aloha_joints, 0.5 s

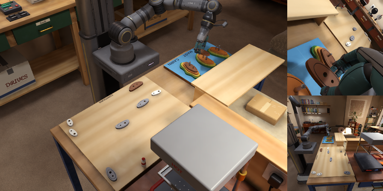R joints -89 69 -92 75 33 98 89, 419 237 110, 0 0 -100, 16 -99 0, 29, tips 13 19 104, 18 60 105, 3 60 105. Torso joints 481. Base. Camera 1123 -752 916, -55 47 -69, 66 75 -2
[-1.558, 1.202, -1.601, 1.305, 0.567, 1.703, 1.547, 0.36, 0.013, 0.019, 0.104, 0.018, 0.060, 0.105, 0.003, 0.060, 0.105, 0.481, 0.000, 0.000, 0.000]

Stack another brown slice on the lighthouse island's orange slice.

[-1.559, 1.201, -1.602, 1.310, 0.567, 1.701, 1.544, 0.17, 0.015, 0.038, 0.098, 0.017, 0.045, 0.101, 0.003, 0.053, 0.103, 0.481, 0.000, 0.111, 0.000]
